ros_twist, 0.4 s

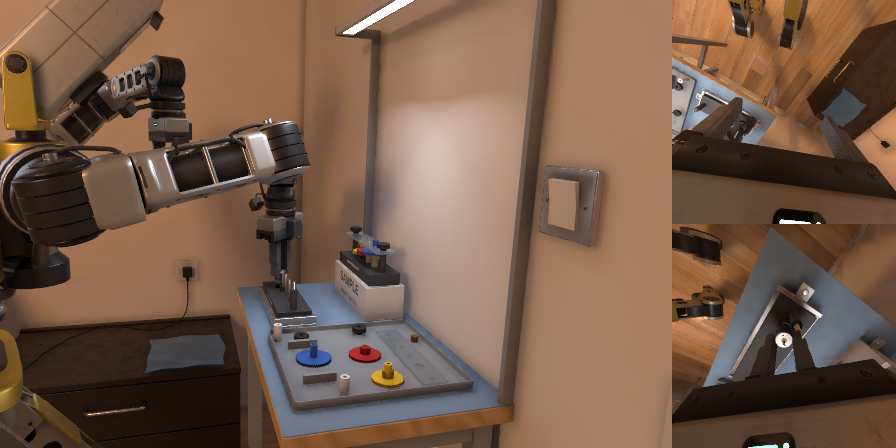R 490 22 870, 0 0 -100, 91 42 0, 22. L 292 137 1064, 0 0 -100, 0 100 0, 110. Base. Camera -40 -886 1168, 59 79 -18, 80 -59 3

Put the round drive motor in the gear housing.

right_twist: {linear: {x: 0.001, y: -0.004, z: -0.049}, angular: {x: 0.00, y: 0.00, z: 0.00}}
right_gripper: {position: 0.000}
left_twist: {linear: {x: 0.000, y: 0.000, z: 0.000}, angular: {x: 0.00, y: 0.00, z: 0.00}}
left_gripper: {position: 0.110}
cmd_vel: {linear: {x: 0.000, y: 0.000}, angular: {z: 0.000}}
